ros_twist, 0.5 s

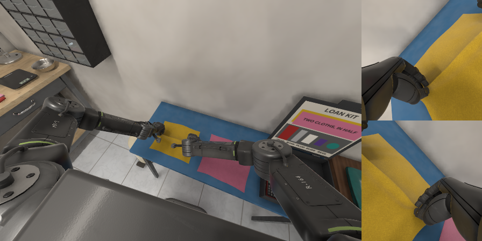R 464 65 35, 1 0 -100, 100 0 1, 0, tips 13 34 102, 17 46 105, 3 47 105, -10 43 103, -23 44 92. L 483 249 35, 2 0 -100, -98 20 -2, 1, tips 13 -34 102, 18 -46 104, 3 -50 104, -11 -45 102, -23 -47 92. Base. Head 16 54. Camera 124 22 747, 56 16 -82, 28 -96 0

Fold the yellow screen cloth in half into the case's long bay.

right_twist: {linear: {x: 0.000, y: -0.001, z: 0.069}, angular: {x: 0.00, y: 0.00, z: 0.00}}
right_gripper: {position: 0.000}
right_thumb: {thumb_x: 0.000, thumb_y: 0.002, thumb_z: 0.000}
right_index: {index_x: 0.000, index_y: 0.000, index_z: 0.000}
right_middle: {middle_x: 0.000, middle_y: -0.002, middle_z: 0.002}
right_ring: {ring_x: 0.000, ring_y: -0.002, ring_z: 0.000}
right_little: {little_x: 0.000, little_y: -0.002, little_z: 0.000}
left_twist: {linear: {x: 0.000, y: -0.001, z: 0.071}, angular: {x: 0.00, y: 0.00, z: 0.00}}
left_gripper: {position: 0.000}
left_thumb: {thumb_x: 0.000, thumb_y: -0.002, thumb_z: -0.001}
left_index: {index_x: -0.002, index_y: 0.003, index_z: -0.001}
left_middle: {middle_x: 0.000, middle_y: 0.003, middle_z: 0.000}
left_ring: {ring_x: 0.000, ring_y: 0.002, ring_z: 0.000}
left_little: {little_x: 0.000, little_y: 0.002, little_z: 0.000}
cmd_vel: {linear: {x: 0.000, y: 0.000}, angular: {z: 0.000}}
head: {pan: 0.00, tilt: 0.00}
